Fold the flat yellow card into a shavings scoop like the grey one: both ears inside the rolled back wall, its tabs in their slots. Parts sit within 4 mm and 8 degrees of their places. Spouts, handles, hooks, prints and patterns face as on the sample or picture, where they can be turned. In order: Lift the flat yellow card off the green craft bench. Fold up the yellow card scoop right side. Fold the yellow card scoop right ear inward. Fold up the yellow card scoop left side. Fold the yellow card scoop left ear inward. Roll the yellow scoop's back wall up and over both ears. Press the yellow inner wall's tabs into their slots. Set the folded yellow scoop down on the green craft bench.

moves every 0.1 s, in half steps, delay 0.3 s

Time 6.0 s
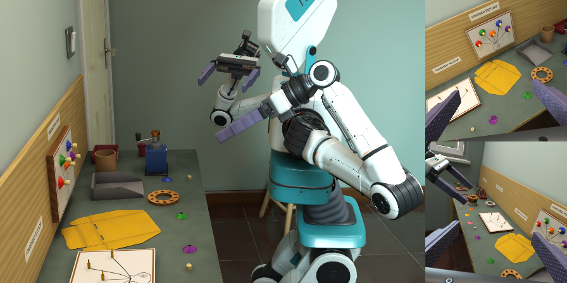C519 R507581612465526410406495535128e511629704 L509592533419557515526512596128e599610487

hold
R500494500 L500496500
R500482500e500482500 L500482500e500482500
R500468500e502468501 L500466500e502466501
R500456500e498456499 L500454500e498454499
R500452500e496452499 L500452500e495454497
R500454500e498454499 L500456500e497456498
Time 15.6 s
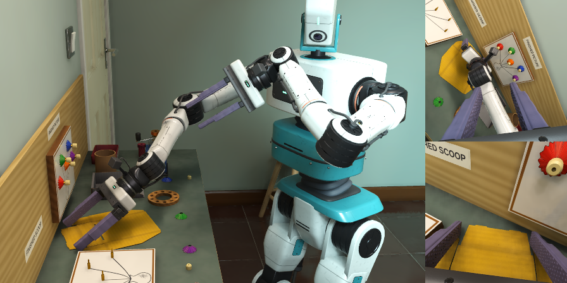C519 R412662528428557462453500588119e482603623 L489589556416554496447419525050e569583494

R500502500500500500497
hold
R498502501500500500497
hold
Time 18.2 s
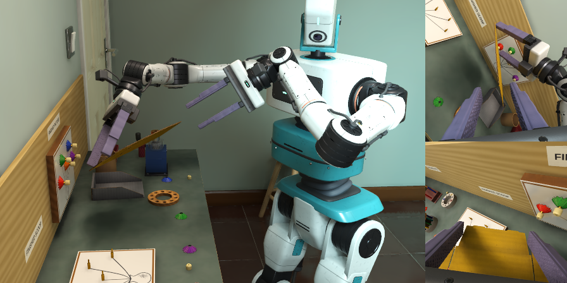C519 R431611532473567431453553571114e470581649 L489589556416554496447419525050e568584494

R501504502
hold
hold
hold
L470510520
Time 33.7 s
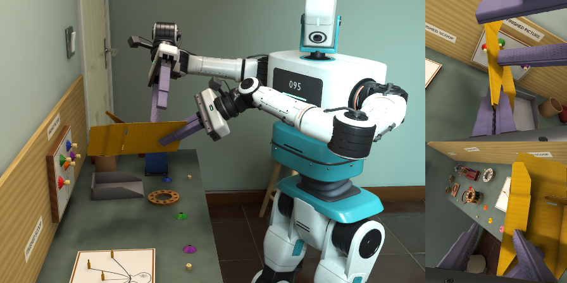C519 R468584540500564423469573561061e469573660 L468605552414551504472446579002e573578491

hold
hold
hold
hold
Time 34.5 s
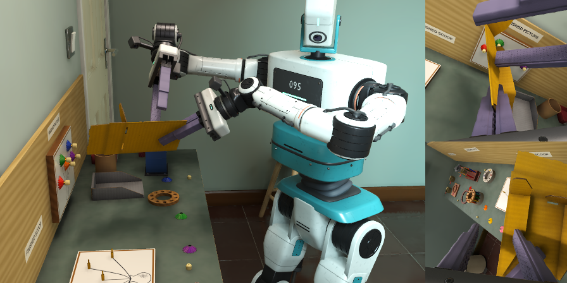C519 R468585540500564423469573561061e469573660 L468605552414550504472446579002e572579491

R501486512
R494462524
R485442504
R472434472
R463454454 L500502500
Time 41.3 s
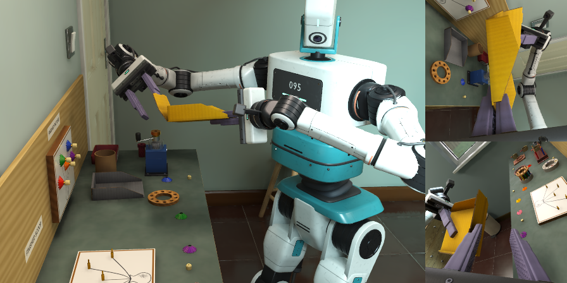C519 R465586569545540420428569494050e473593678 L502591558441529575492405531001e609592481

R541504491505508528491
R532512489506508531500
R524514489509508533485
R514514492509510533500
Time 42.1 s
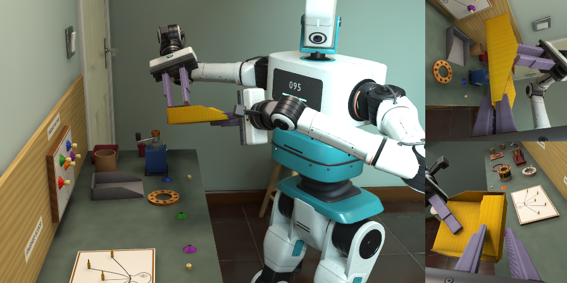C519 R479585565513559420406534510030e474585683 L502592557441530575491405531001e609592481

R497526495510510530500
R495524495509508527500
R493522498509506525474
R494520500507506519500
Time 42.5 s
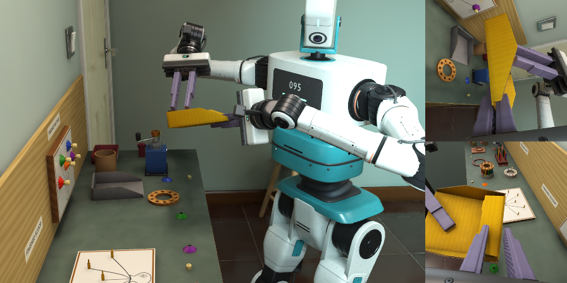C519 R480587565490563423402507519026e473580682 L502593557441534573487406533002e609591481

R496518499506504509500
R496516499505502503500
R498516499503500497500
R498516499501496487500
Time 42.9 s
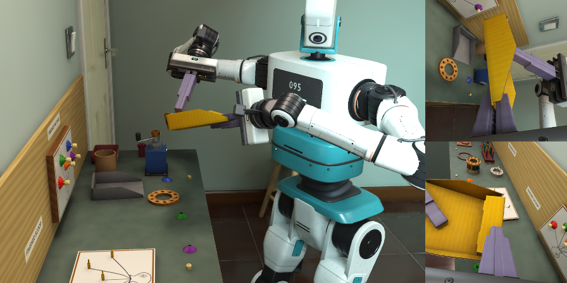C519 R478588565475563426404490524000e472578679 L502593557441535573486407533002e609590481

R496516499501494479500
R496516499500492475500
R498516499498492476500
R498516499500496484500
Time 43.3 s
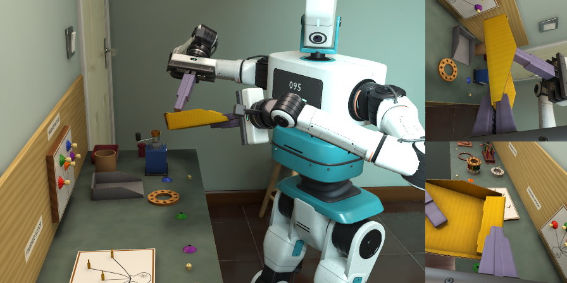C519 R478588565478563425403494523000e472578679 L502593557441534573486407533002e609590481

hold
hold
R502492506503500497500e500488500 Le502512501
R509470516502498493500e502482506
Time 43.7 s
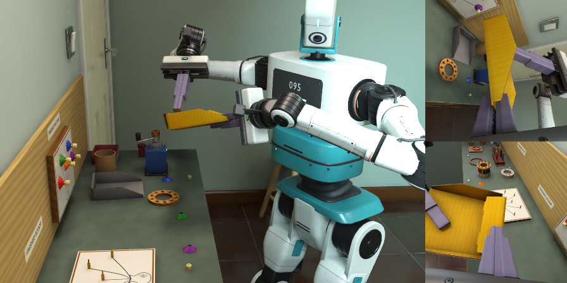C519 R478588565490563423402507519000e473581682 L502594557441535573486407533002e609590481

R527466532501498489500e507482517
R543476551501496487500
R540502564
R530528566
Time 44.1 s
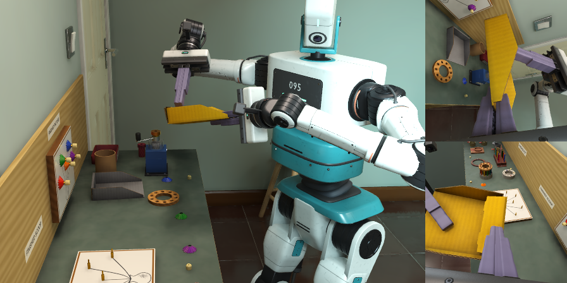C519 R481583568493564423402510518000e474578684 L502591558441530575492405531002e609591481

R517526541499500498500
R506510513
hold
hold
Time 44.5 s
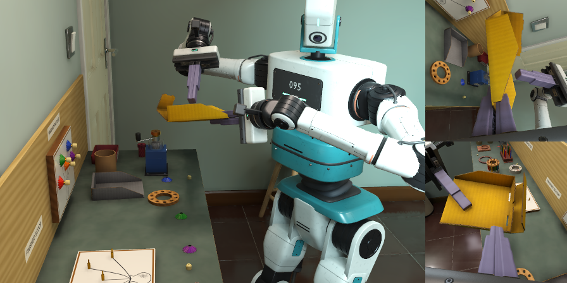C519 R487585580495564423402513517000e479579695 L502591558440529575492405531001e609591481

R502526493
R504548484
R500534475
R496506470
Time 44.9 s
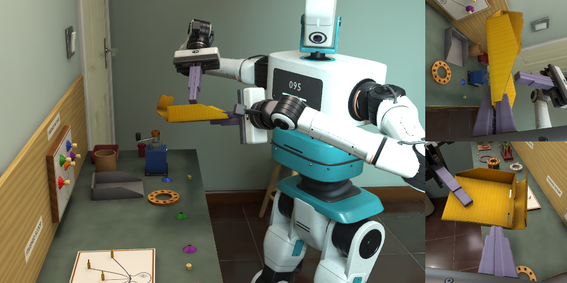C519 R488586580496563423402514517000e480579698 L502591558440529575492405531001e609591481

R497496480
R498494494
R497474513
R496454518
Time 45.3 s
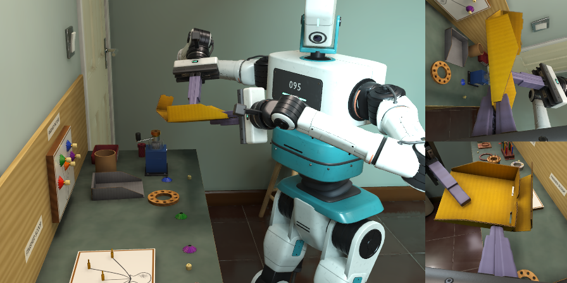C519 R488592575496564423402514517000e478582694 L502591558440529575492405531001e609591481

R490446486
R484448448
R480460425
R482468418
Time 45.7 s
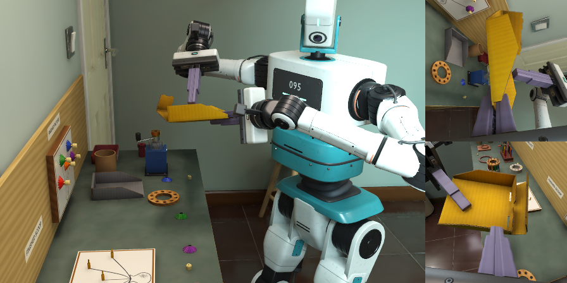C519 R487585577496563423402514517000e478580694 L502591558440529575492405531001e610591481

R482470418
R482472416
R481480414e495474427
R484488417e500478430
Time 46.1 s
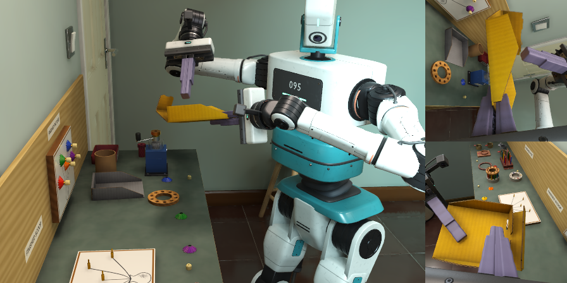C519 R483576560497564423402514516000e471575676 L502591558440530575492405531001e609591481

R489510435
R497534457
R502534491
R505518519
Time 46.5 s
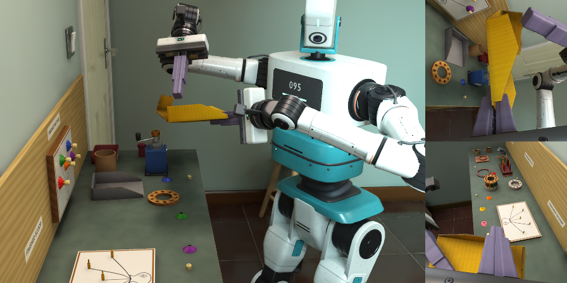C519 R479573542497564423402514516000e470570658 L502591558440530575492405531001e609591481

R504506522
R501498510
R496476507
R490452517499500498510
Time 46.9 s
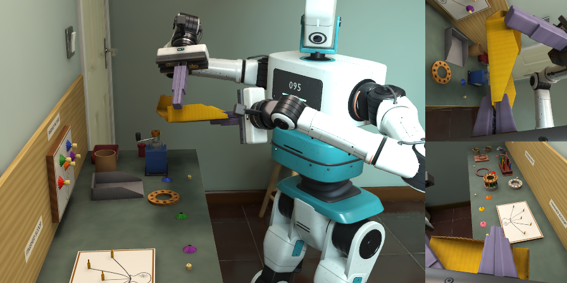C519 R480579541496564423402514517000e470573657 L502591558441530575492405531001e609591481

R482448540497496488508
R473458561496492478515
R465482563494490471500
R465500555494490469518
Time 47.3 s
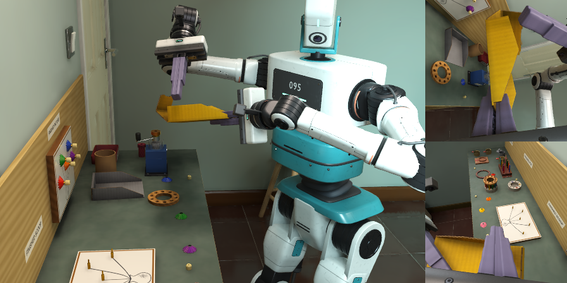C519 R478572545497563422403516516000e470571658 L502591558440529575492405531001e609591481

R467510548494490469500
R468512544494490471515
R468518542494492471500
R471526537494492469507
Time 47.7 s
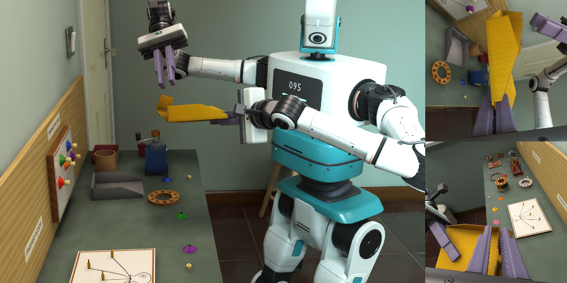C519 R471569558517558420408538508024e470576668 L502591558440529575492405531001e609591481

R477536531494490469500
R484546525494490471504
R491558513494490471500
R499562502494492471500
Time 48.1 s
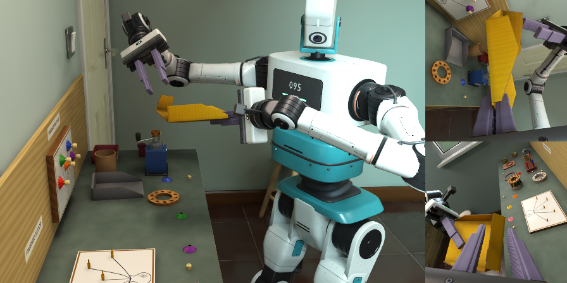C519 R464573567535548419419558500038e471584674 L502591558440529575492405531001e609591481

R502542499497494482500
R502514499
R502502499500500500500
hold
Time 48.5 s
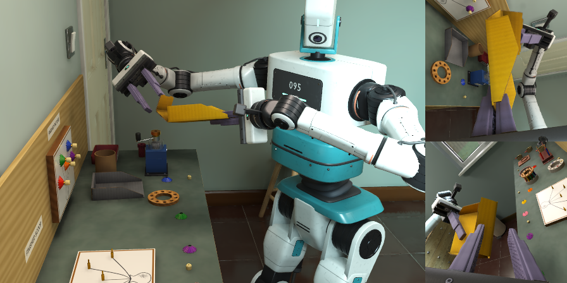C519 R463586569549535420434575492042e472594675 L502591558440530575492405531001e609591481

hold
R526496495
R549492491
R553492490
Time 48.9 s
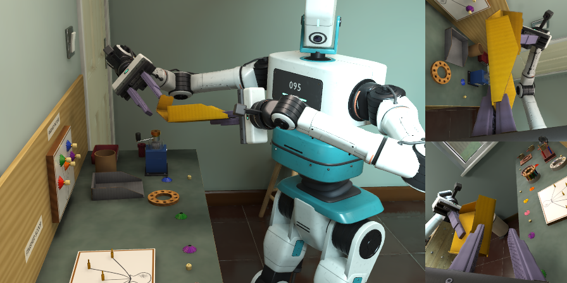C519 R463586569550534420435575491042e473596675 L502591558440529575492405531001e609591481

R549494491
R544498492501500502500
R535500493501500504500
R522500496
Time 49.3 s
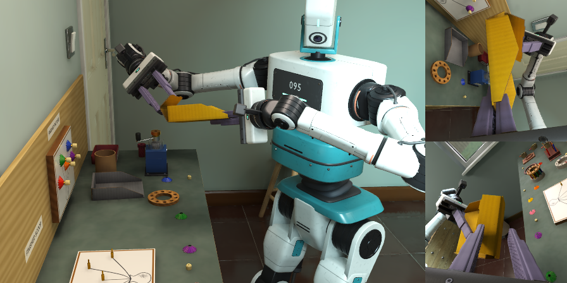C519 R474585567550534420434575491042e474596678 L502591558441530575492405531001e609591481

R508500498
hold
hold
R501504498503502510500
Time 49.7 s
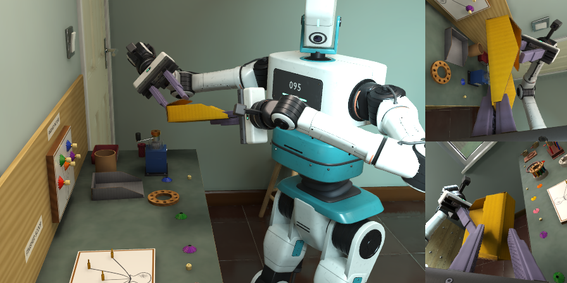C519 R479585566549536420433574492042e474596680 L502591558441529575492405531001e609591481

R503508497503506520495
R503508497504508524500
R502508499505510528491
R499506498506510531500
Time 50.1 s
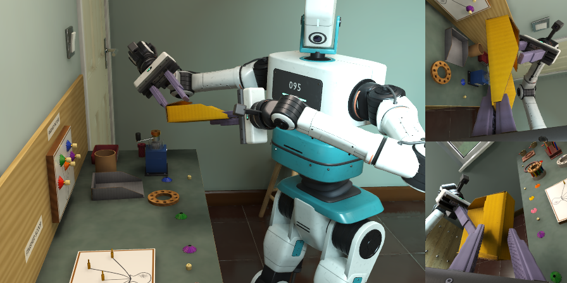C519 R479585566546539420429570493042e474596680 L502591558440530575492405531001e609591481

R501506498509510533496
R501506498509510533500
R501508498507510533497
R501508498507510533500
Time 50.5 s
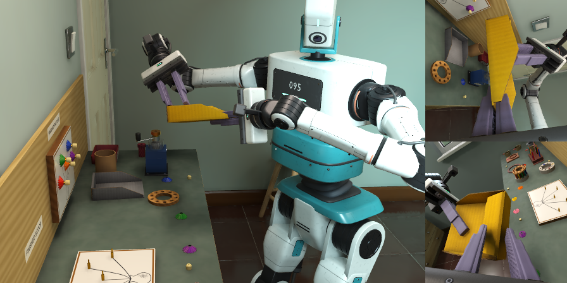C519 R479587565530551419415553502030e474592682 L502591558441530575492405531001e609591481

R501508498507510533497
R499508498509510533500
R499508498509510533500
R498504499506508529500
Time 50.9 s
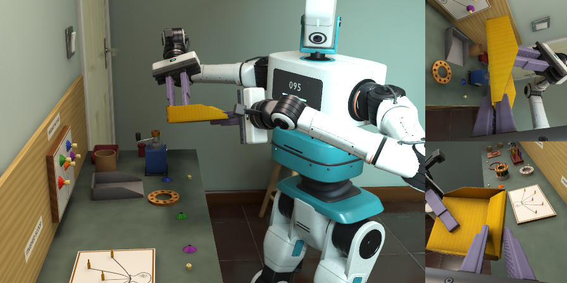C519 R480588565509561421405529512024e473586683 L502591558441530575491405531001e609591481

R496504499505508526500
R496504499504508524500
R498504499506506521500
R498502501503504512500
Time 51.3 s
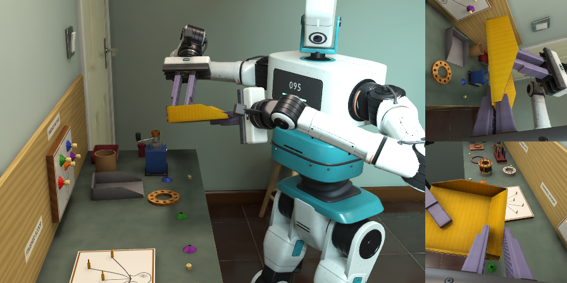C519 R479589564486564425402503520024e472581680 L502591558440530575491405531001e609591481

R500500500501502504500
hold
hold
R498502499501500504490
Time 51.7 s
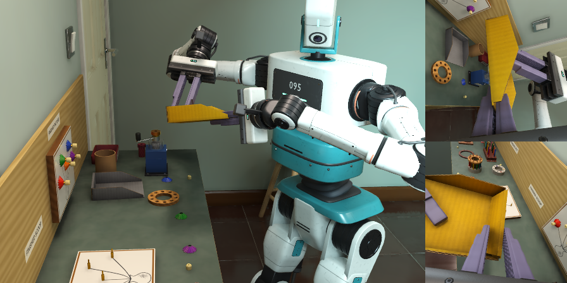C519 R479590564477564427403492524024e472580678 L502591558440530575491405531001e609591481

R494502500502502506490
R496502501501502504490
R498502501500500500500
R498502501498496492479
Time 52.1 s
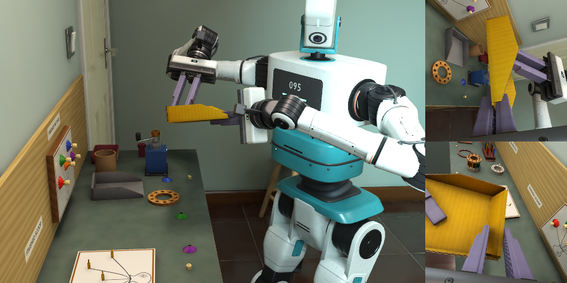C519 R478590564476564427403490524024e472579677 L502591558440530574491405531001e609591481

R500502500497494482500
R500504500496494478500
R499504498497494480500
R499504498499496490500e502502506
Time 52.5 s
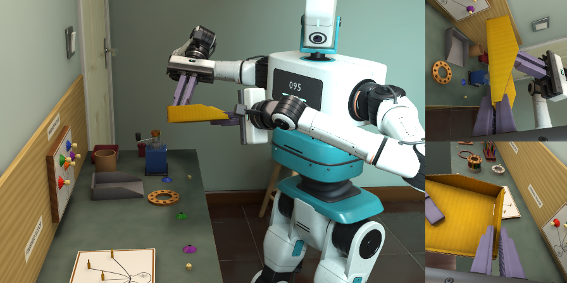C519 R478590565480564426403495523009e472580678 L502592558440530575492405531001e610591481

hold
R500504500
hold
R498506501502502506500
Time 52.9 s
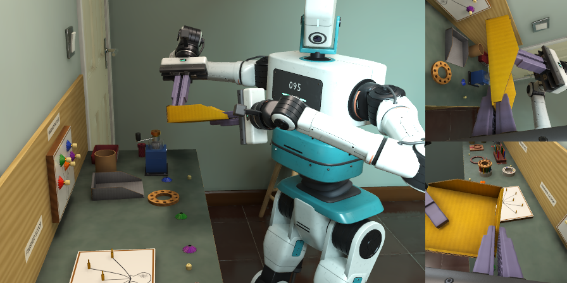C519 R478590565492564423402509518006e473582681 L502592558440530574492405531001e610591481

R499508498504504514500
R499512496506508523500
R499514496508508529500
R499518496507508527500
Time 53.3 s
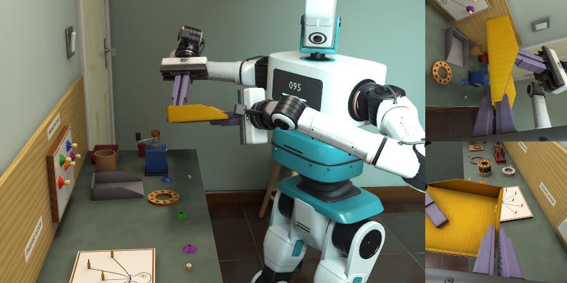C519 R478590565489564424402506519006e473582681 L502592558440530574492405531001e610591481

R499520496508506523500
R499518496507506519500
R499506498
R499494502504502507519
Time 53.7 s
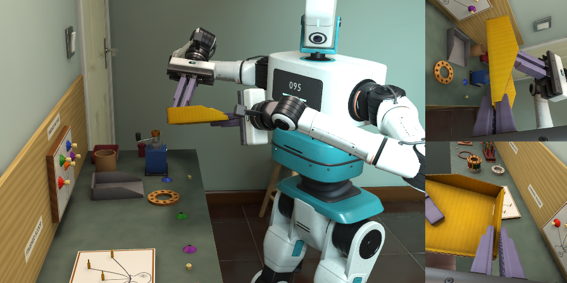C519 R478591564475563427404490524011e472580678 L502593557440531574491406532001e610591481

R499496502
hold
R500504500
hold
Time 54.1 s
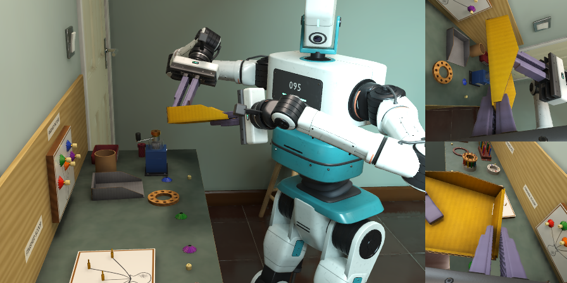C519 R478590565472563428404486526012e471579677 L502592558440530574492406532001e609591481

hold
hold
hold
R492480525497508495500 L485506500498494501500
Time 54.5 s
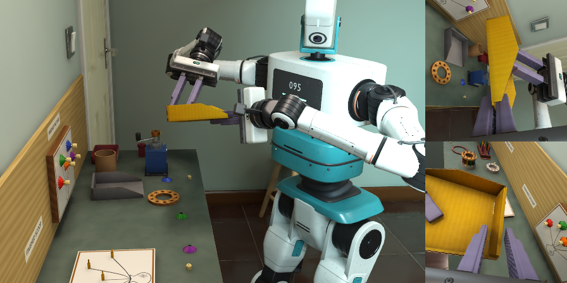C519 R478591564470563428405485526030e471579676 L502591558440529575492405531001e609591481

R481464546493516489503 L468514498498488501500
R464478526492522486500 L456518499498484501500
R445502490491528482500 L448524497496480501500
R436516470490530480500 L443524495496478501500
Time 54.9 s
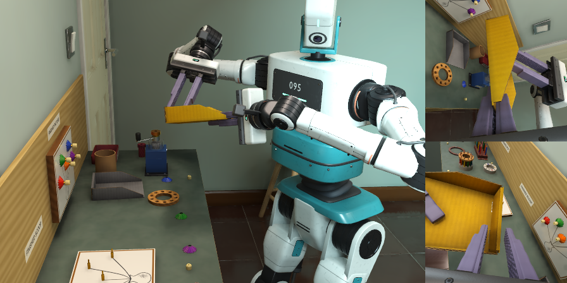C519 R476587570468562429406489532030e473577681 L498593558437530572491405531001e608591481

R435516468489530480500e495504474 L443524497496476499500
R439518473490530480500e493506473 L443524497496476499500
R442520478492530477500e493510473 L443524497496478501500
R449526487492528477500 L441524497496478501500
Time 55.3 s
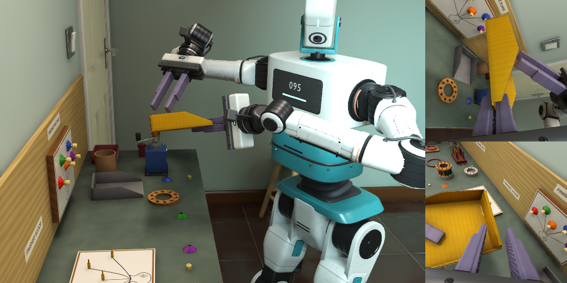C519 R464588566463563431413503549033e472579678 L488597557428531562487406532001e603589481

R458526499492528477503 L441524497496476501500
R465530509494528477500 L443522495494476502500
R468534513496530476500 L442522493496476501500
R461540508498530478500 L440522493496476501500
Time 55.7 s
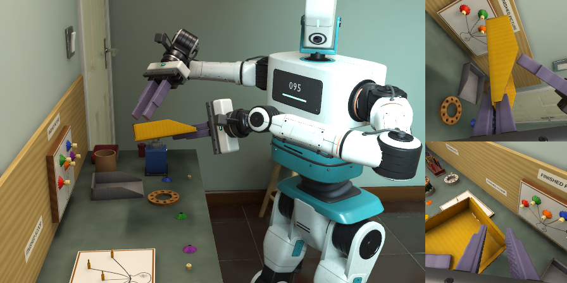C519 R451594562459566437431523568033e471581673 L473603557418533546481407532001e591587483

R454548500498528478500 L443522495496478501500
R452566482499524480500 L451520495496480501500
R457576470500518484500 L462516496497484503500
R473550478500510492500 L479510497499490502500
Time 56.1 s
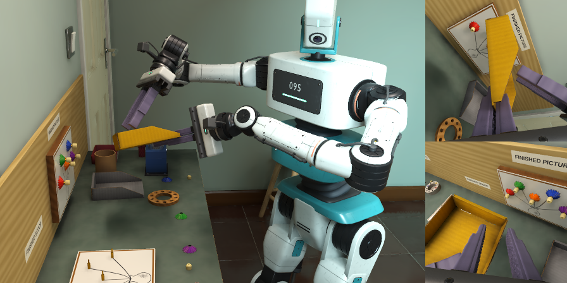C519 R443603564459572444453535581036e470585670 L461608556411534531476408531001e579597490

R492516492499504498500 L494502500
hold
R502498499500500500464
R500500500
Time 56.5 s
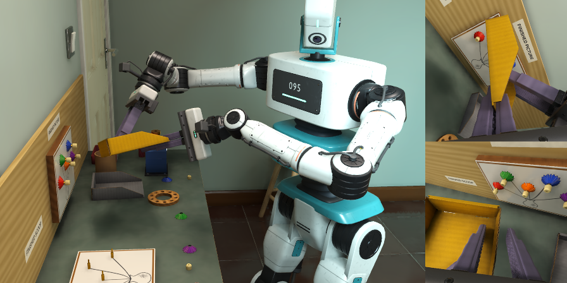C519 R436614559460575448463539585036e470588665 L455611555409533523474408530001e575601493

hold
L500500500
hold
hold
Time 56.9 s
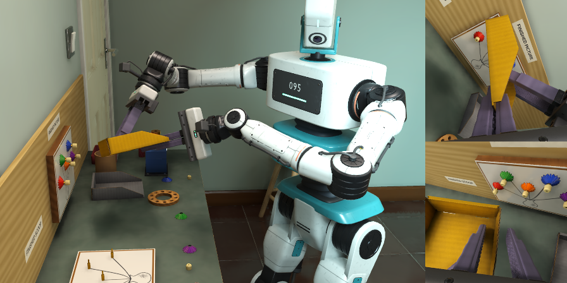C519 R437613560460575448463539585036e470588665 L455610555409533523474408530001e575601493

hold
hold
L499500498500500500539
hold
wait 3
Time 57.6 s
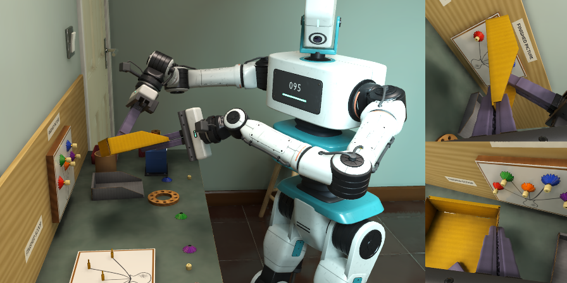C519 R437613559460575448463539585001e470588665 L455611556409533523474408531001e574601493

hold
hold
hold
L522492498e514490490
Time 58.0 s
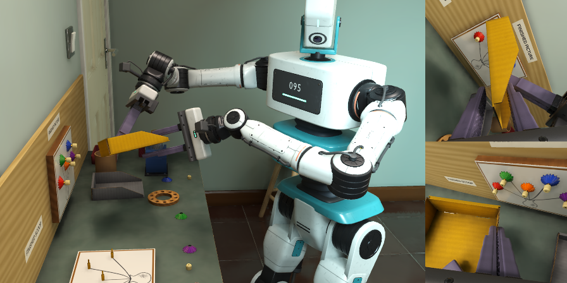C519 R437613560460575448463539585001e470588665 L455611555409533523474408531041e575601493

L558480491e542482472
L582470482
L589468476
R500512494506498507500 L585468469499500498506
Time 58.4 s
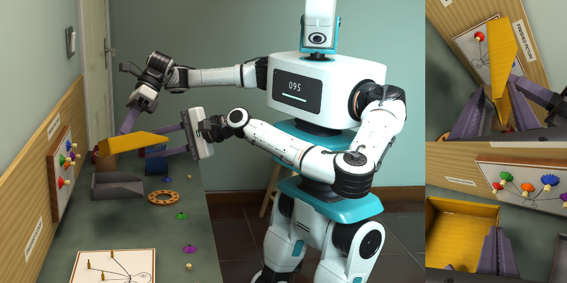C519 R436613560460575448463539585001e470588665 L459609555409533523474408530040e576601492

R501538481517498516500 L578468460e586462467
R500558471525496522500 L570470446500502500513
R500568469528496526500 L560472432
R497578472527496524500 L550474424500500500509
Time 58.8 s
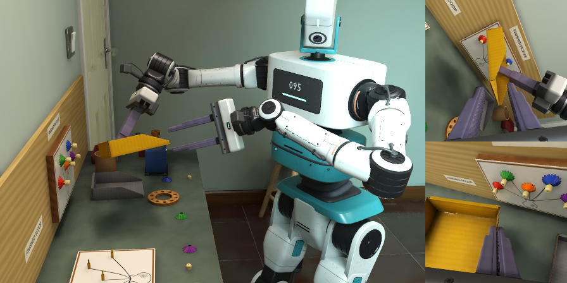C519 R437616559457576450461535585001e470588664 L478602549409534523474408531040e591597485

R495590474522498519500 L543476420
R494594477516498514500 L530480436
R491590482508498508500 L512490468
R487588489503500505500e508530485 Le507490502
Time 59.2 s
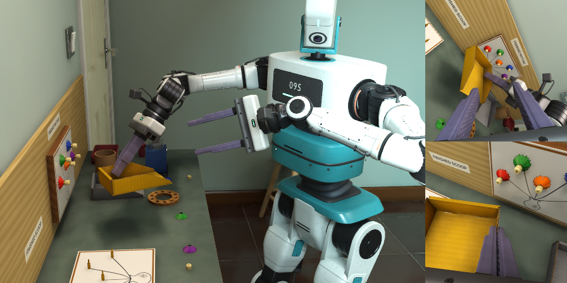C519 R436635551444575465455507589001e471593649 L492596531409533523474408531060e618587480

R484588496503500503500
R487570497
R494544500
R500522500
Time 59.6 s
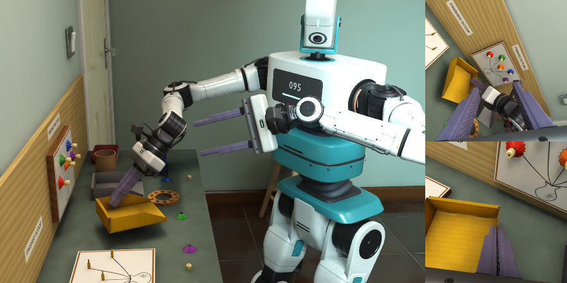C519 R434652549441574469454500589001e473599645 L493594527409533523475408531060e622585481

hold
hold
L500500500
hold
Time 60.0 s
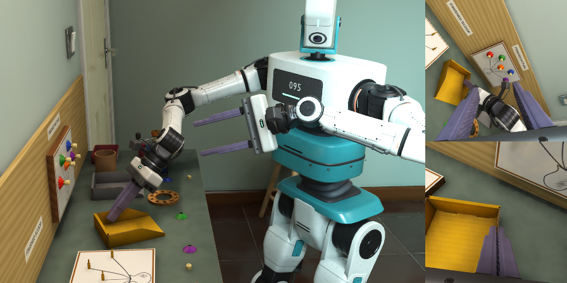C519 R433661548441574469454500589001e474603644 L493594527409533523474408531060e622584481

R498500501500500500523
hold
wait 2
R500500500
hold
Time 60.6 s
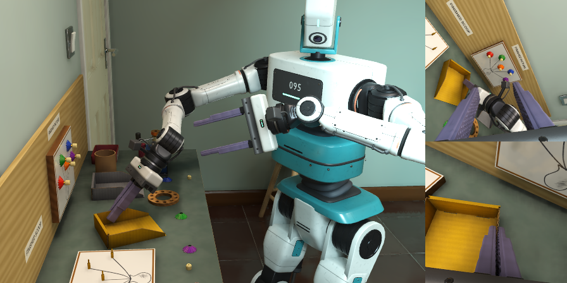C519 R433661548441575469453500589014e474603644 L493594527409533523474408531060e622584480

R502478499501500498500
R502440501506500490500
R500432484508500483521
R497460451509500481500
R495490429510500483530
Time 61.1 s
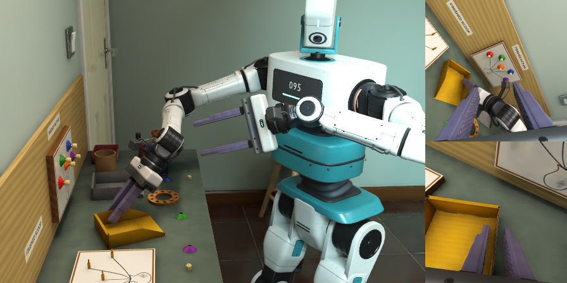C519 R433657548442576470454500589024e473600644 L493594527409533523474408531060e622584480

R495508427508500483500
R496516437508500485500
R498518461504500491500
R503522487
